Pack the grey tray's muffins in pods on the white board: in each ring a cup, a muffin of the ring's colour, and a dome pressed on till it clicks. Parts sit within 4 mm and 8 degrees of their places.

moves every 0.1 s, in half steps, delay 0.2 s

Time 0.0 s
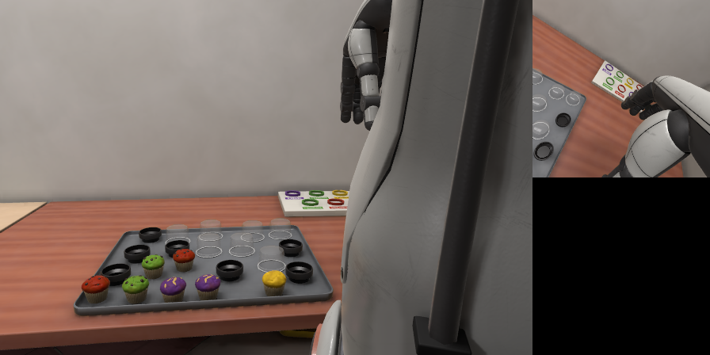C513 R539505407500600501503499600136t521485675i530648677m506649678r482650673l460647646e516451274

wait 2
Ri501500500m501500500r500485502l500497502
Ri503500500m502500500r501441491l502469509
Rm503500500r502416458l509424494
Ri503501500r503427424l511413455
Rr501466432l506443432
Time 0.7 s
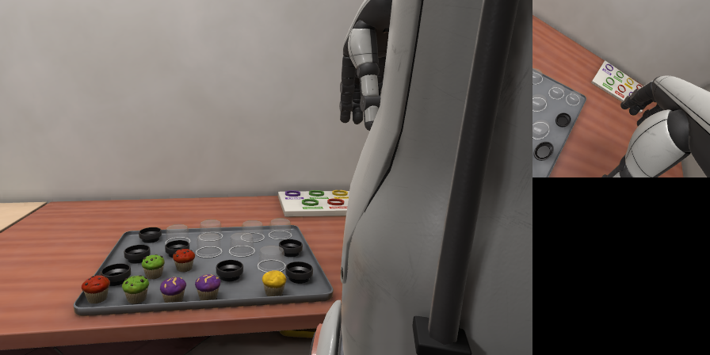C513 R539505407500600501503499600136t521485675i532648677m508649678r483591662l463611655e516451274

Rr501493463l502483450
Rl501500480
Rr501500498l501502494
B502497500
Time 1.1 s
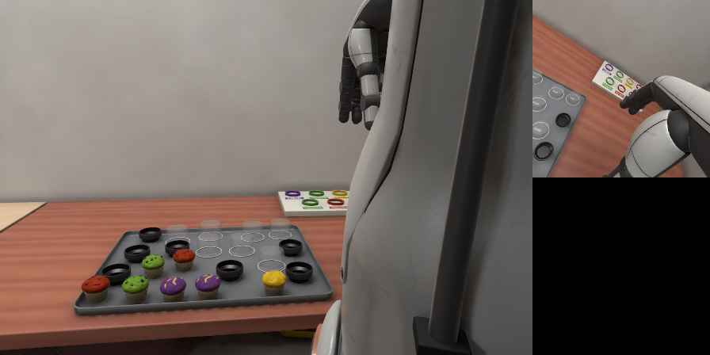C513 R539505407500600501503499600136t521484675i534648677m509649678r485557595l470554590e516451274

Rl500501496 B508488500
B516476500
B524465500
B529457500
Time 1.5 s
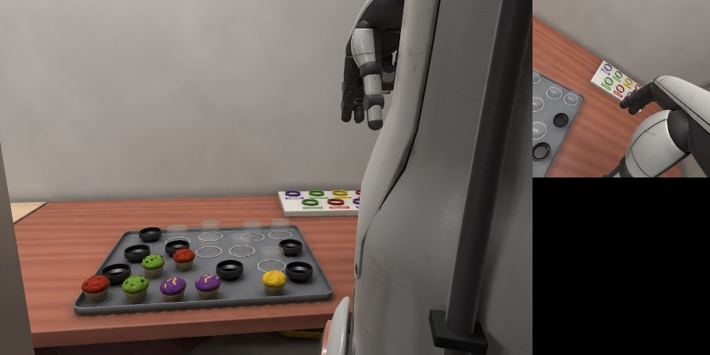C513 R546505411501600501503499600136t521484675i534648677m509649678r486557594l469555585e521451277

R503500502 B532452500
B533451500
B531453500
B528458500
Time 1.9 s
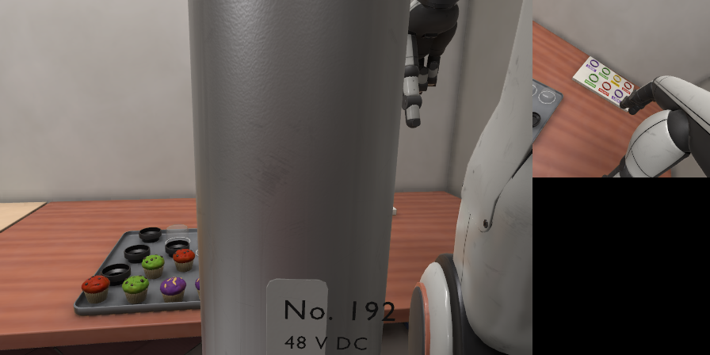C513 R565505423500600501503499600136t521484675i534648677m509649678r486557594l469555585e542451290

B523466500
B516476500
B509487500
hold
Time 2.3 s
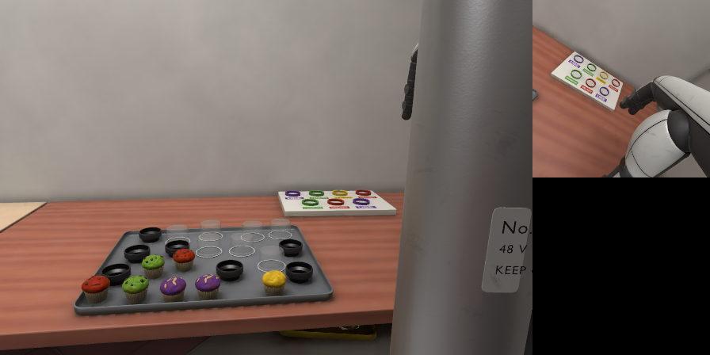C513 R581505434500600501503499600136t521484675i534648677m509649678r486557594l469555585e558451301

hold
hold
hold
R500500500i500499500
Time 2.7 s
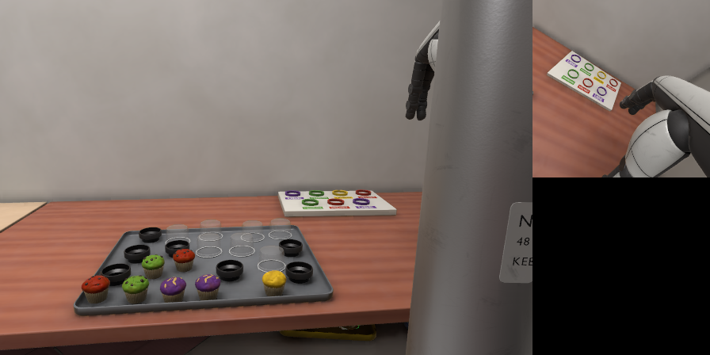C513 R581505434500600501503499600136t521484675i534648677m509649678r486557594l469555585e558451301

R486502501t500506502i500494501m500494500
R467506504501500503500t500511502i500489501m500488500
R439512508501498503500t500511501i500493499m500488500
R417516511502496504500t500511500i500496498m500488500
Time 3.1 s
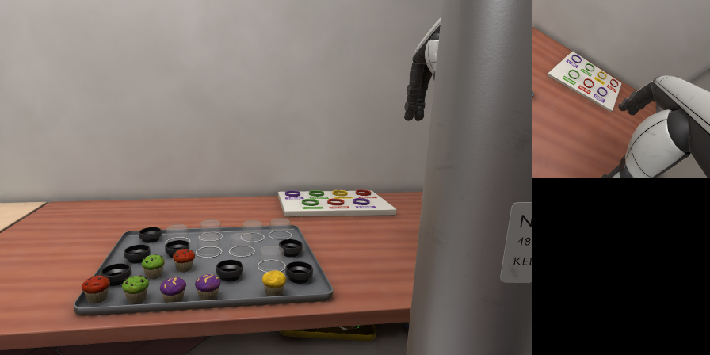C513 R576506435499600501503499600125t522492677i534637680m509641678r486557594l469555585e559451300

R401518513501496505500t500509499i500495498m500488500
R397520513501498505500t500511500i500490500m500488500
R394520513503498507500t500512500i500488500m500488500
R394520513503496507500t500512500i500487500m500488500
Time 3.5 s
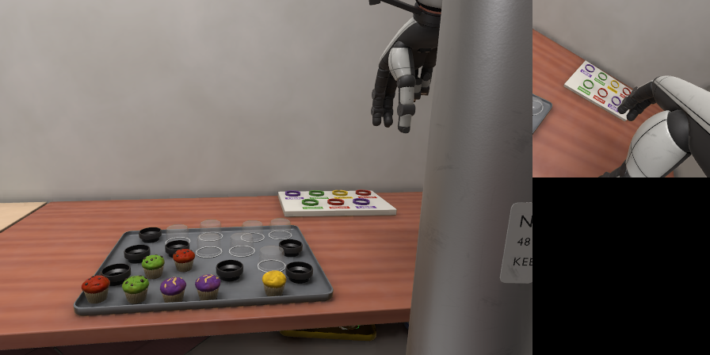C513 R557510437497600501501499600104t522503677i533630678m509628678r486557594l469555585e562451300

R397520513502496508500t500511500i500489500m500488500
R394522513502496508500t500510500i500488500m500488500
R396522514502496508500t500510500i500488500m500488500
R396520514502496508500t500509500i500489500m500495500
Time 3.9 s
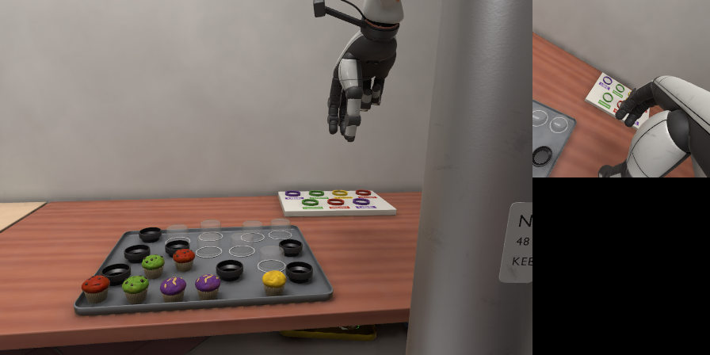C513 R533514440493600503498497600075t522517677i533615678m509613678r486557594l469555585e565450304

R396520514502498508500t500509500i500495500m500495500
R394520513502498508500t500502500i500497500
R396520514504496509500t500503500
R396520514i500498500r500500499l501500499
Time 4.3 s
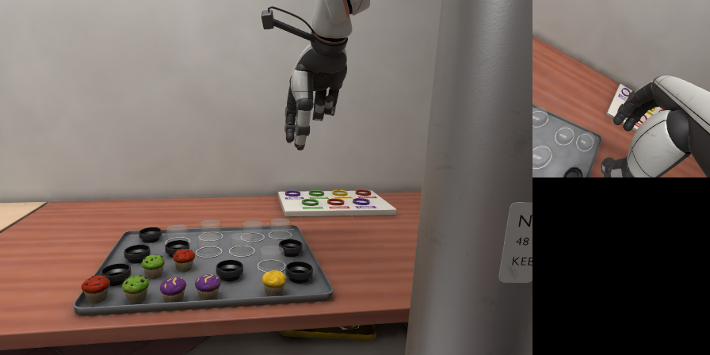C513 R510519443488599503496497600056t522527677i533605678m509605678r486557594l469555585e564450314

R396520514503498507500t500506499i500497499m500497499r500500496l501501496
R396520514502496508500t500501500i501500500m501500500r500501500l501500500
R396520514502496508500i500501500r500500501l500500501
R398520514502498508500
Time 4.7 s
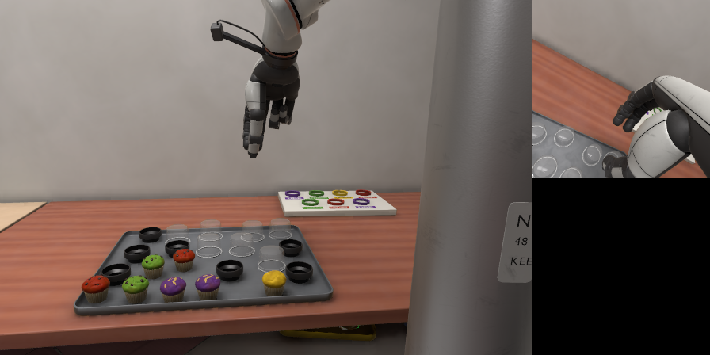C513 R486524446484599504494495600051t522530676i534602677m509603677r486557592l470556583e558450324

R398520514504498509500m500501500
R397518515504496509500
R397520515502496508500
R397524515502496508500
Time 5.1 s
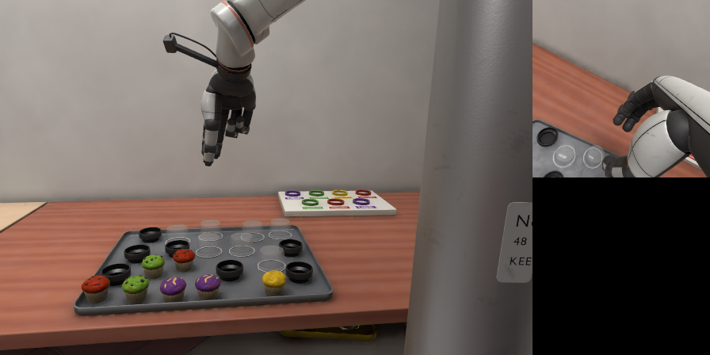C513 R462528449480598505492494599054t521529677i533604678m509604678r486557594l469555585e548453335

R400530515502498508500
R407540514502498508500
R427560512503498507500
R450580510
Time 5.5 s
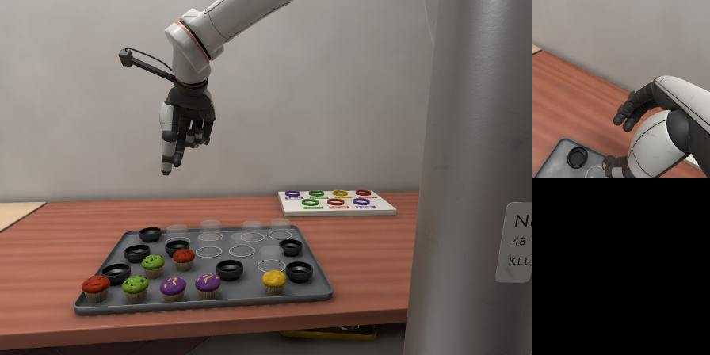C513 R439536452476597504490493599054t521529677i533604678m509604678r486557594l469555585e535459345

R476592504
R497594501502500504500
R506570501
R506544501
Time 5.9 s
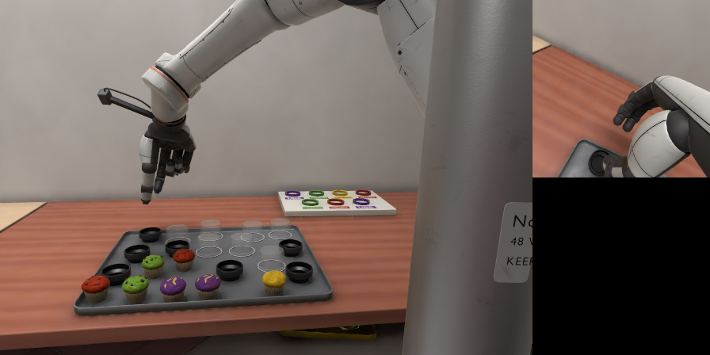C513 R431555454474596505489492599054t522529677i533604678m509604678r486557594l469555585e528464350

R504518500
R505506499
hold
hold
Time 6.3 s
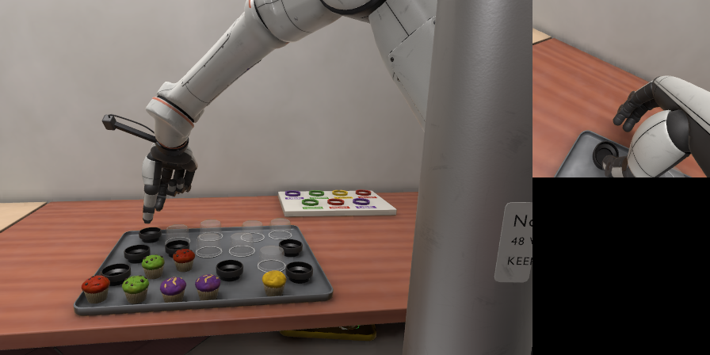C513 R432561454473596505489491599054t522529677i533604678m509604678r486557594l469555585e527465351

hold
hold
hold
R502496497
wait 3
R500512496
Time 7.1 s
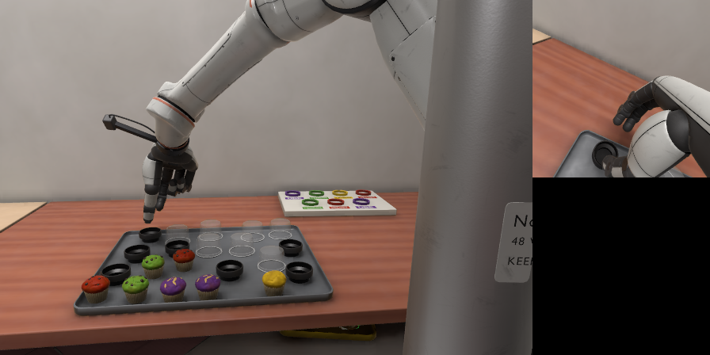C513 R432561454473596506490491599054t522529677i533604678m509604678r486557594l469555585e527465351

R498528492
R498542492
R500548496
R501540498
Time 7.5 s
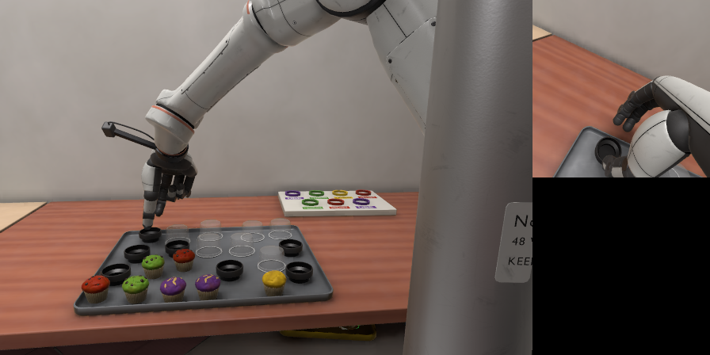C513 R432567453473596505489492599054t522529677i533604678m509604678r486557594l469555585e525466352

R504526498
R504508498
hold
hold
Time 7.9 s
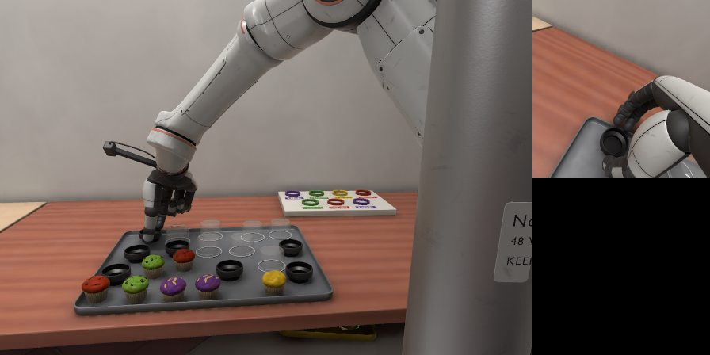C513 R432573453473596506489491599054t522529677i533604678m509605678r486557594l469555585e524468353

R501500498t500503500i500498500m499498500
Rt500505500i500496500m499495500
Rt500505500i500496500
Rt500505500i500496500m500501500
Rt500499500i500496500m500502500
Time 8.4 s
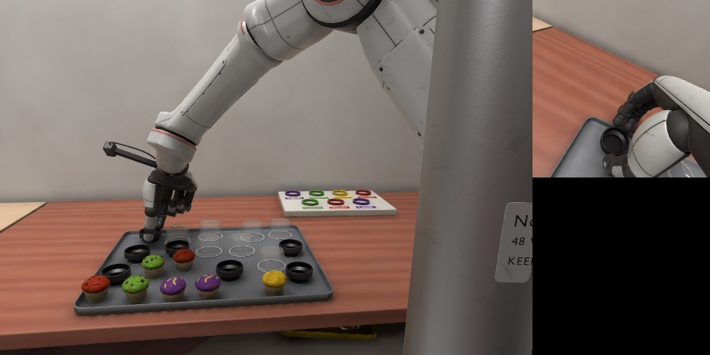C513 R431573453473596506489491599048t522533677i533601678m509603678r486557594l469555585e524468353

Rt500502500i500499500m500498500r500500499l501500499
Rt500505499i500498500m500495500r500500496l501501496
Rm500495499
R502498497t500507499i500497499m500495499r500500496l501501496
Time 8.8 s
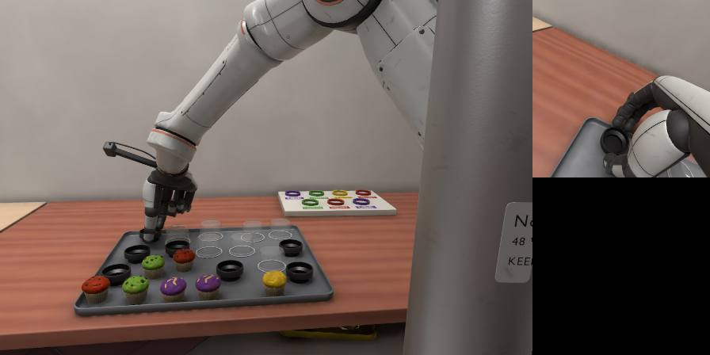C513 R431573453473596506489491599047t521533677i534600678m509603678r486557593l470556583e524468353

R502486497t501505499i499495499r500500496l501501496
R504468498r500500496
R508440502t501504499m500497499r500501496l500501497
R516422512500502500500t500503500i500499500m500498500r500501496l500501497
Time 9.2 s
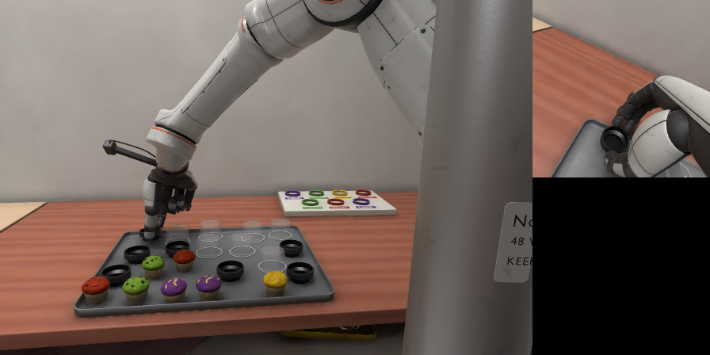C513 R432570452473596506490491599038t522538676i533596677m509599677r486557587l470557578e525467353

R541430529498504499500t500502500l500501497
R564452548498506499500t499497501i501500501m500500501r500500509l500498508
R581474560500508500500t499501501i501497501m500497501
R582490561500508500500m500496501
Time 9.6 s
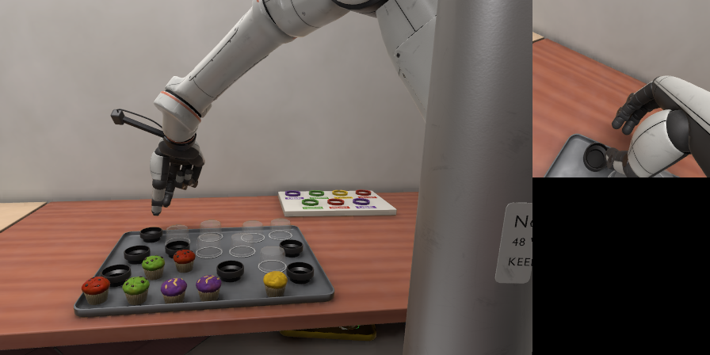C513 R440557459474596506493492599035t522540676i533596678m509598677r486557585l470557577e530463351

R571498552500508500500t500504500i500494500m500495500
R537498527t500504500i500493500m500494500
Rt500504500i500493500m500494500
Ri500493500m500495500
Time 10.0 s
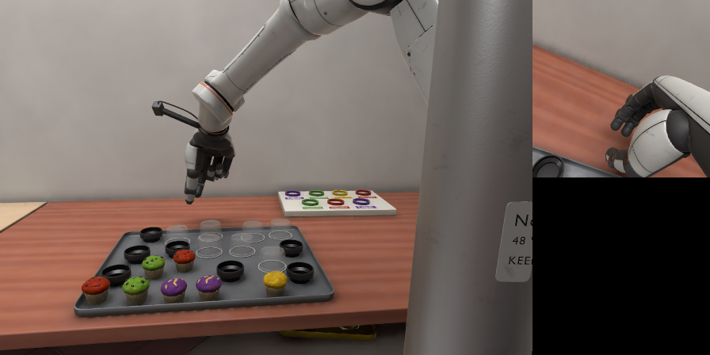C513 R454556470474596507497492600027t521543677i534590678m509592678r486557594l469556585e535463354

R503498499500500500500t500504500i500493500m500494500
Rt500504500i500493500m500494500
Rt500504500i500493500m500494500
Rt500504500i500493500m500494500
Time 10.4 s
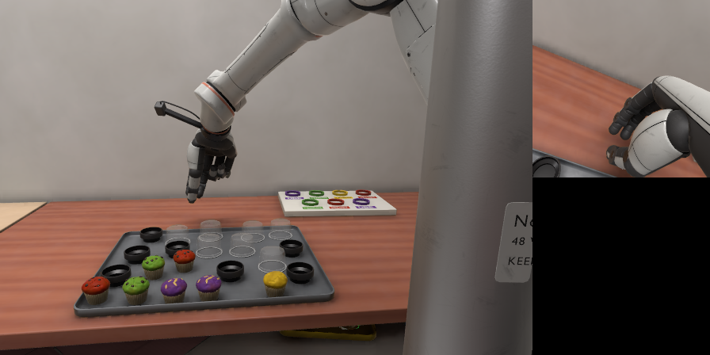C513 R454556470474596507497492600014t522547677i534581679m509585678r486557594l469556585e534463354

Rt500504500i499494499m500494500
Rt500505500m500494500
R500496496t499500500i500509500m500503500
R492498490499500497500t500493500i501516501m500511499
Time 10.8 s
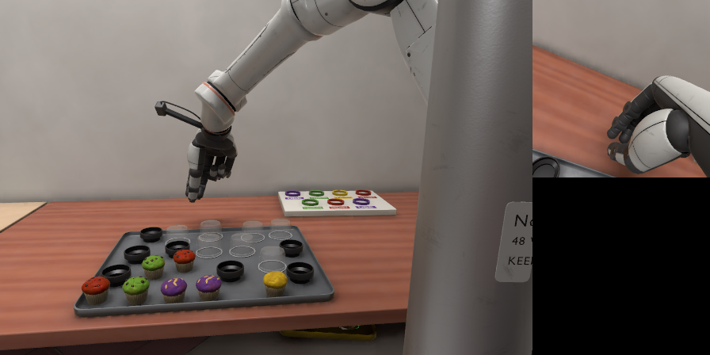C513 R454556470474596507497492600002t522552677i533573678m509578678r486557594l469556585e534463354

R481500484500500493500t500486500i500519501m500517500
R465502472500500488500t500483500i500516500m500518500
R449504460498500485500t500482500i500516499m500517500
R436506452496500479500t500488500
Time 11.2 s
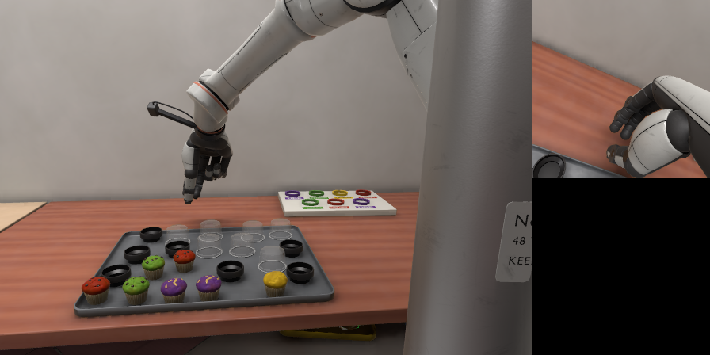C513 R450556467479597506497493600031t521541677i534593679m509593678r486557594l469556585e532464354

R430510449497498477500
R434516451499498478500
R449520460499500483500
R469522474497500489500
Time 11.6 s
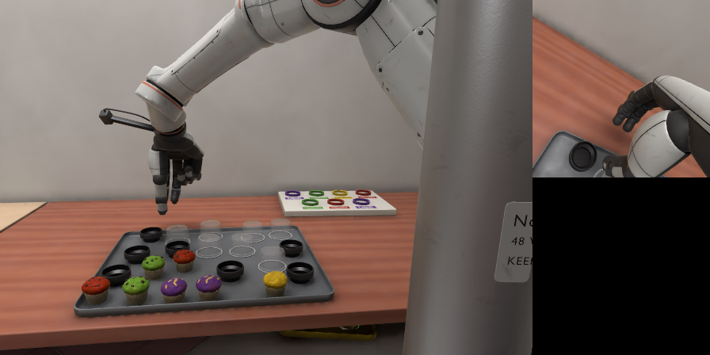C513 R434560455496600505496495600054t521529677i534604678m509604678r486557594l469556585e521470354

R487520487
R496512495
hold
hold
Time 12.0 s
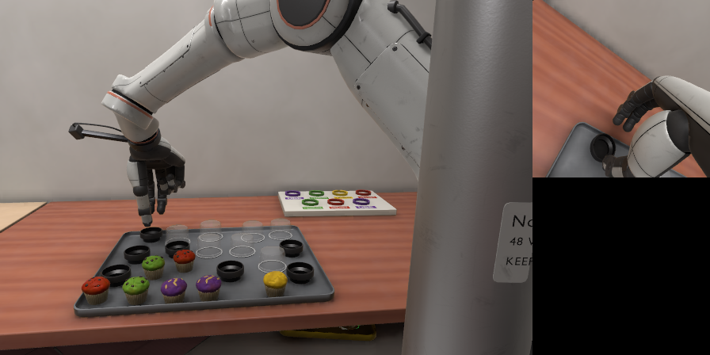C513 R431564453500600503496497600054t521529677i534604678m509604678r486557594l469556585e516473354

hold
R503508499
R503520499
R503532499
R501536498
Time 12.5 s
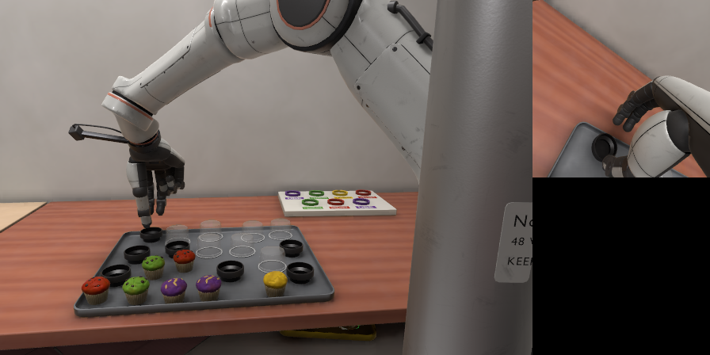C513 R431565453499600503495497600054t521529677i534604678m509604678r486557594l469556585e515474355

R502530497
R502518497
R501506498
hold
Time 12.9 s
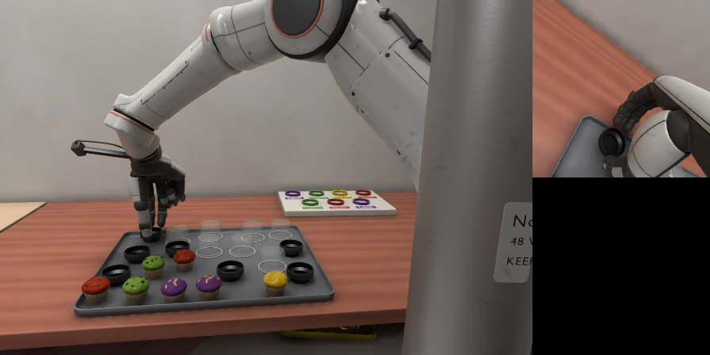C513 R431572453499600503496497600054t521529677i534604678m509604678r486557594l469556585e514475356

R503498499
hold
Rt500505500i500498500m500498500
Rt500507500i500496500m500495500
hold
Rt500501500i500496500m500495500
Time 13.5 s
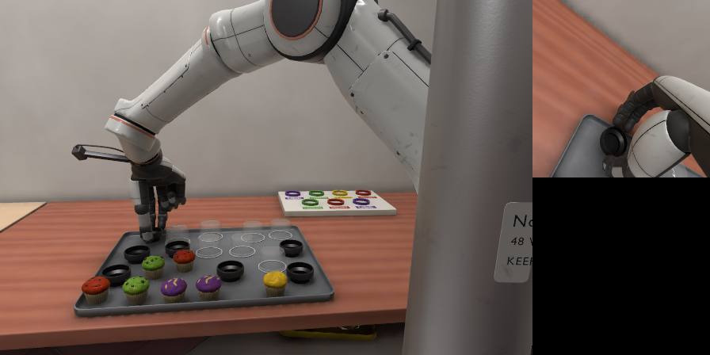C513 R431573453499600503496497600051t521531677i534603678m509603678r486557594l469556585e514475356

Rt500502500i499500500m500499500
Rt501506499i499498500m500498499r500500497l501500497
R501496498t501508499r500500496l501501496
R501482498i500497500m500497499r500500496
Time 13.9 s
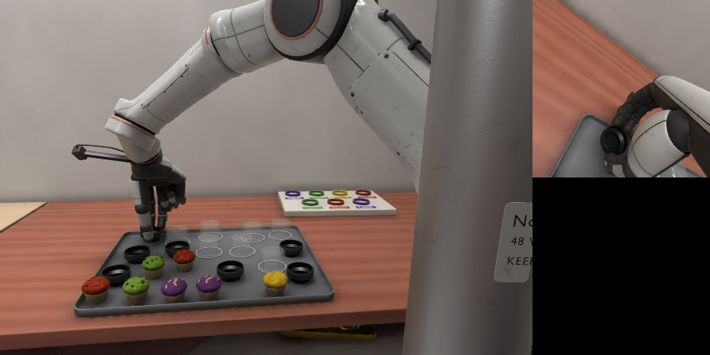C513 R431573453499600503496497600046t521533677i533601678m509601678r486557593l470556584e514475356

R503464499m500496499r500500496l501501496
R509436501t500506499i500495499r500500496
R520422505r500500496l500501497
R547432519r499501496l500501497
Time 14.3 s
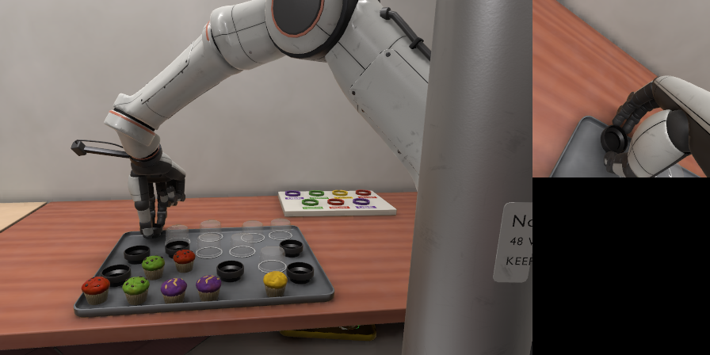C513 R432568453499600503496497600044t522535677i534601678m509600678r486557588l470557579e516473355

R578454533
R595476541r499501497l500501497
R599488541
R599498541r500502498
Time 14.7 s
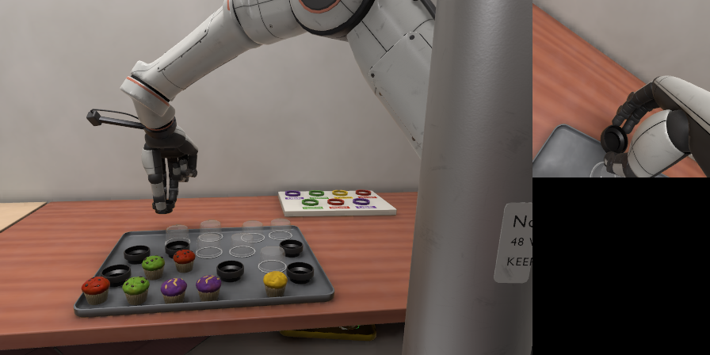C513 R446555460499600504495496600044t521535677i534601678m509600678r486558584l470558576e525467354

R601500542
R599502541
R599502541
R599502541
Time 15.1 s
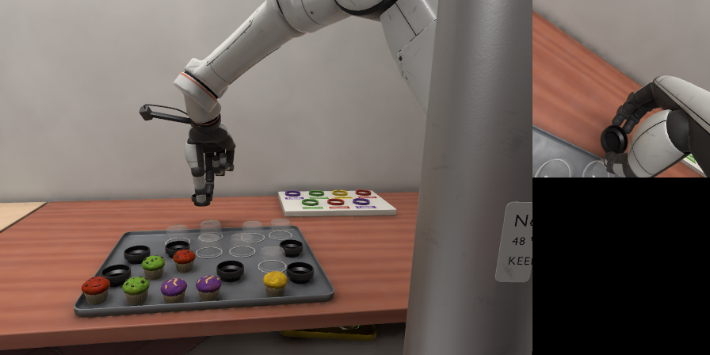C513 R465556468499600503495497600044t521535677i534601678m509600678r486559582l469559574e534463355

R599500541
R599500541
R599502541
R596502542
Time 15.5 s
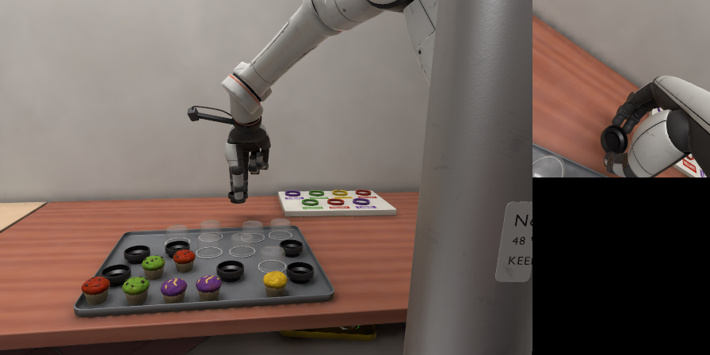C513 R487556478499600503495497600044t521535677i534601678m509600678r486560582l469559574e542462356

R599500541
R597502540
R597502540
R596502542
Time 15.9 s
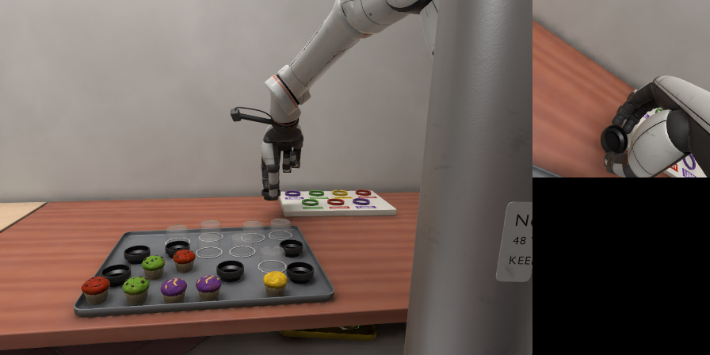C513 R508557488499600503495497600044t521535677i534601678m509600678r486560582l469559574e549462360

R599500541
R599500541
R599502541
R598502543
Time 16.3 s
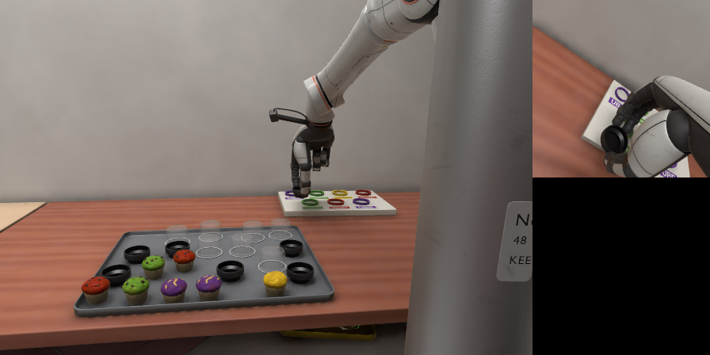C513 R530558497500600503495497600044t521535677i534601678m509600678r486560582l469559574e555465366

R596502542
R597502540
R597506540
R593512540
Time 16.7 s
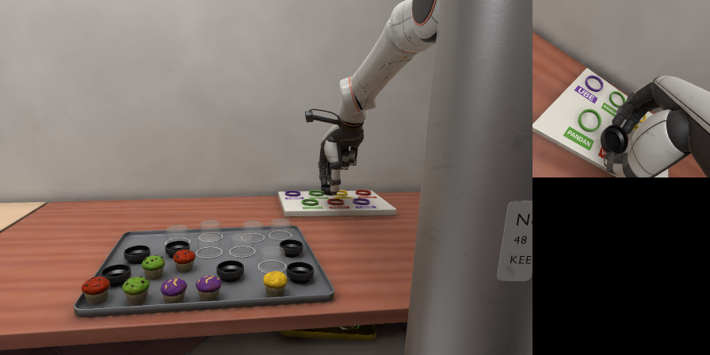C513 R551559507500600503495497600044t521535677i534601678m509600678r486560582l469559574e562470373

R582516535
R557520522
R529520510
R510512503
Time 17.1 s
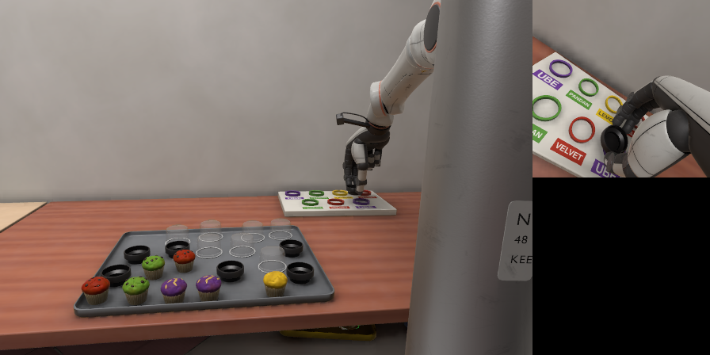C513 R570562515500600503496497600044t521535677i534601678m509600678r486560582l469559574e569477380

R503502499t500504499m500498500r500501499
Rt500504499i500499500
Rm500498500
Ri500499500
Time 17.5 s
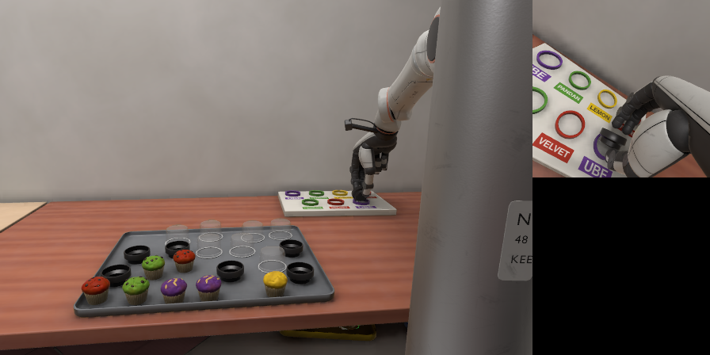C513 R573565516500600503496497600034t522541676i534597677m509597677r486560582l469559574e569478381

Rt500501500i500499500m500499500
R498498499t500501500i500499500m500499500
Rt500500502i500497501m500497501r500497512l501497511
Rm500497501
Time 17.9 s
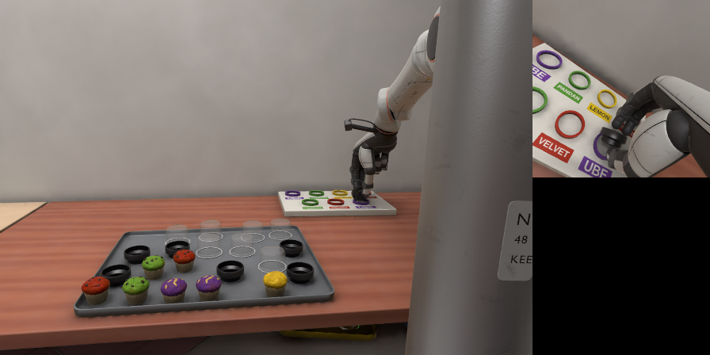C513 R573565516500600504496496600031t522543675i534595677m509595677r486560581l469559574e569478381

R499498497t500501501i500496501m500496501
Rt500505500i500494500m500495500l500500502
R501498498t500497500i500500499m500501500r500500501
Rt500490500i500507500m500508500
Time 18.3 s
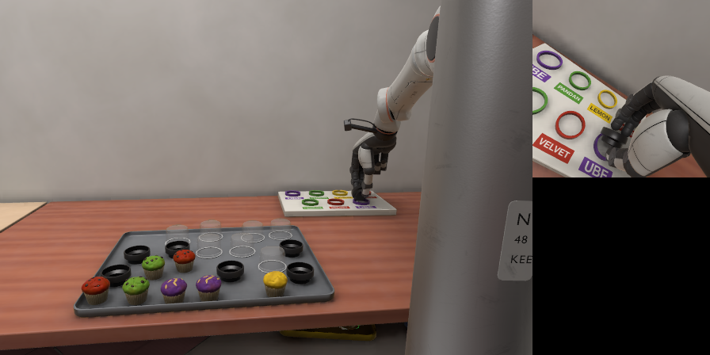C513 R572565517500600504496496600027t521543677i534592679m509591678r486557593l470556585e569478381

R502498497t500484500i500515500m500515500
R501496494t500486500i500513500m500513500
R501494494
R501494494
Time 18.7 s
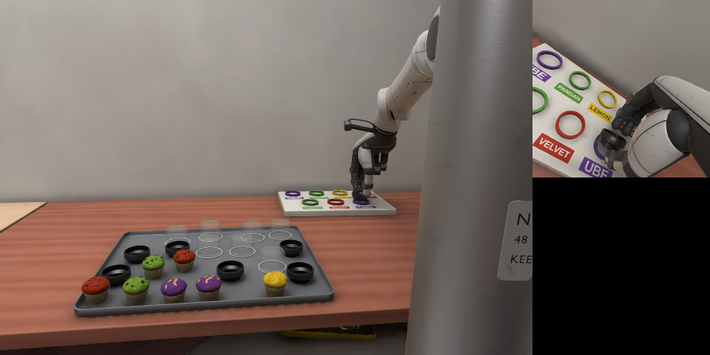C513 R573565516500600504496496600046t521533677i534600678m509601678r486557594l470556585e569477381

R502494492
R502494492
hold
hold
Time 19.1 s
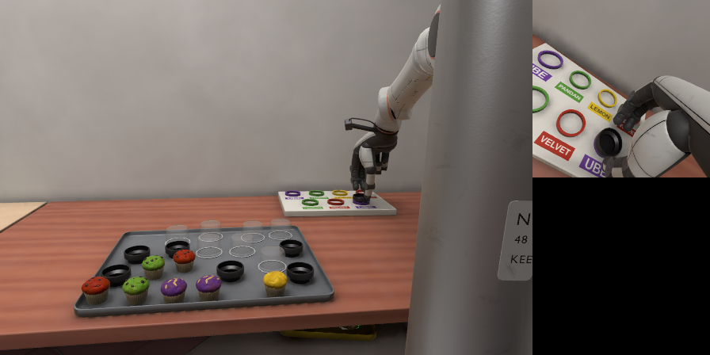C513 R573564515500600504496496600057t521527677i534605678m509606678r486557594l470556585e569476380

R499498497
hold
hold
R501498498
hold
hold
R504498498
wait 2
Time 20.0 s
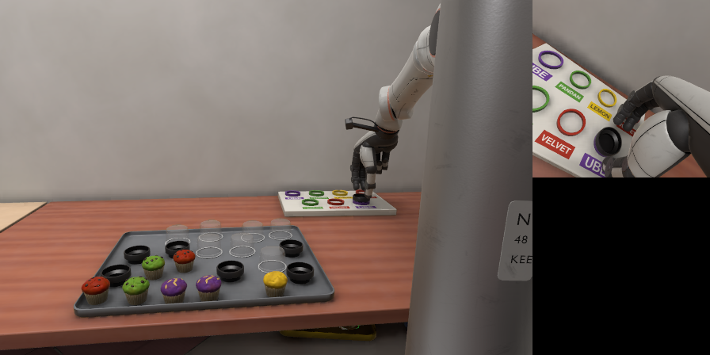C513 R573564515500600504496496600057t521527677i534605678m509606678r486557594l470556585e569476379

hold
R489498487t500506500i500495500m500495500
R478496470
R461494449m500495500
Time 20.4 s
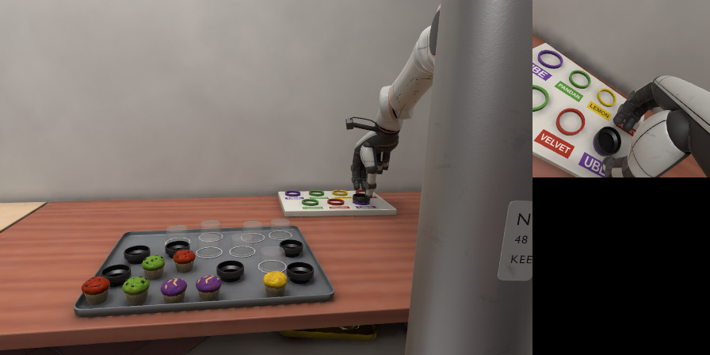C513 R573564515500600504496496600057t521527677i534605678m509606678r486557594l470556585e569475379

R446494430500498500500t500504499i500499500r500500499
R439494419t500506499i500498500m500498499r500500496l501500496
R435494414t500500499i500499500m500499500r499500500l501500500
R435496414498498499500t500498500r500500501l500500501
